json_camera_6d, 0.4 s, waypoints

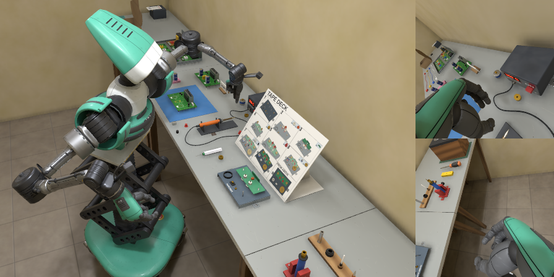R -172 216 1205, 53 14 84, 29 90 -33, 15, tips 15 26 124, 15 68 125, 7 44 74, -10 41 66, -22 39 59. L 143 -198 1885, -2 81 58, 0 58 -81, 26, tips 15 -26 124, 24 -67 126, 7 -67 125, -10 -40 66, -22 -40 60. Base. Camera 1096, 2 -80 -60
{"right": {"position": [-0.172, 0.216, 1.205], "rotation": [0.801, -0.416, -0.431, 0.288, 0.898, -0.333], "gripper": 0.015, "thumb": [0.015, 0.026, 0.124], "index": [0.015, 0.068, 0.125], "middle": [0.007, 0.044, 0.074], "ring": [-0.010, 0.041, 0.066], "little": [-0.022, 0.039, 0.059]}, "left": {"position": [0.143, -0.198, 1.885], "rotation": [1.000, 0.018, 0.012, -0.001, 0.584, -0.812], "gripper": 0.026, "thumb": [0.015, -0.026, 0.124], "index": [0.024, -0.067, 0.126], "middle": [0.007, -0.067, 0.125], "ring": [-0.010, -0.040, 0.066], "little": [-0.022, -0.040, 0.060]}, "base": [0.000, 0.000, 0.000]}

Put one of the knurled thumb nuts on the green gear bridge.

{"right": {"position": [-0.172, 0.216, 1.205], "rotation": [0.798, -0.418, -0.433, 0.289, 0.897, -0.334], "gripper": 0.016, "thumb": [0.016, 0.026, 0.124], "index": [0.015, 0.068, 0.125], "middle": [0.007, 0.044, 0.074], "ring": [-0.010, 0.041, 0.065], "little": [-0.022, 0.039, 0.059]}, "left": {"position": [0.200, -0.183, 1.943], "rotation": [0.961, -0.162, 0.223, 0.276, 0.586, -0.762], "gripper": 0.026, "thumb": [0.015, -0.026, 0.124], "index": [0.024, -0.067, 0.126], "middle": [0.007, -0.067, 0.125], "ring": [-0.010, -0.040, 0.066], "little": [-0.021, -0.040, 0.059]}, "base": [0.000, 0.000, 0.000]}
